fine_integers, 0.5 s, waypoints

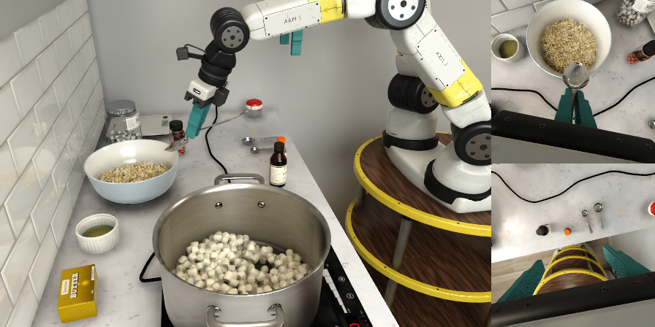R 503 -101 355, 0 0 -100, 0 -100 0, 110. L 774 56 195, 34 -17 -93, -55 -84 -5, 8. Camera 787 968 607, -13 -86 -49, -99 15 0
50320,-10096,35471,31409,-10,-12,11000,77384,5625,19454,28919,-8739,5797,814

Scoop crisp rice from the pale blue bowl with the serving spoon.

50353,-10113,35458,31412,-8,-15,11000,82308,3849,18648,30261,-5381,4026,0
